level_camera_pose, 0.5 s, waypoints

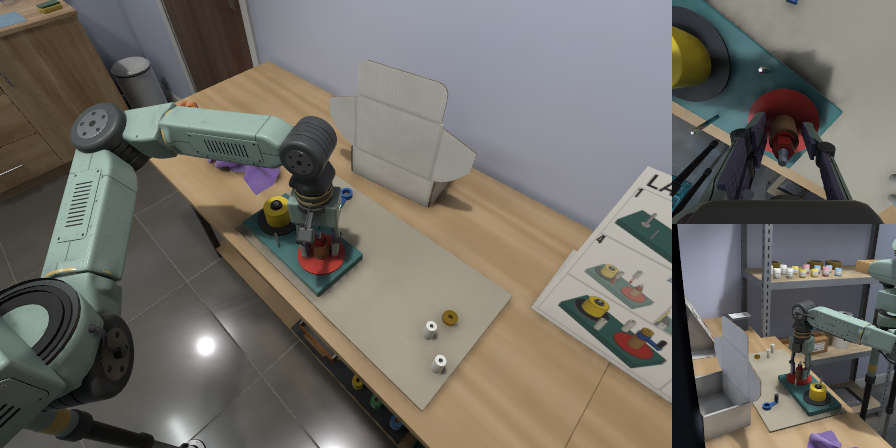R -51 563 405, 0 100 0, 99 0 -17, 45. Base. Camera 629, -3 77 63, 100 4 0
R487641351500600500599500483045 B500500500

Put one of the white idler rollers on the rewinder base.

R488624350500600500599500483042
